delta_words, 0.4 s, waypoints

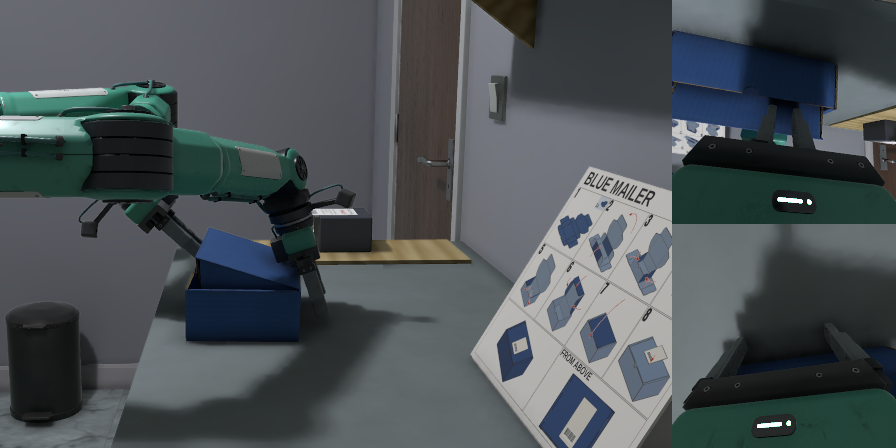R -19 369 1320, 32 95 2, 6 0 -100, 110. L -215 295 1336, 74 68 5, -6 0 100, 22. Base. Camera 1255, 0 19 98, 100 -2 0

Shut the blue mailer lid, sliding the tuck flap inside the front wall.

R right 4 down 12 tipright 1 close 40 L left 7 up 25 away 13 tipaway 3 cw 3 tipright 1 open 14 B500500500
